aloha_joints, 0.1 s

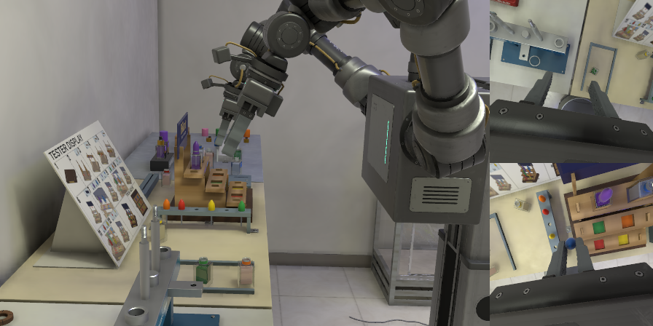R joints 134 34 -119 121 -67 11 -6, 510 -240 233, 31 0 -95, 1 -100 0, 16. L joints 156 42 -123 130 -69 20 -7, 457 290 333, 43 0 -91, 0 -100 0, 62. Torso joints 713. Base. Camera 416 1228 529, 2 -97 -24, -100 -2 2
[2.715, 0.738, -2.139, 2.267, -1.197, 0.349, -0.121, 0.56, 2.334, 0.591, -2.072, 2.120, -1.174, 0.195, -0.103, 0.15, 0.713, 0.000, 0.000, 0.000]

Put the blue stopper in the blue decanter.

[2.714, 0.738, -2.140, 2.267, -1.196, 0.347, -0.121, 0.56, 2.364, 0.692, -2.127, 2.002, -1.207, 0.232, -0.327, 0.00, 0.713, 0.000, 0.000, 0.000]
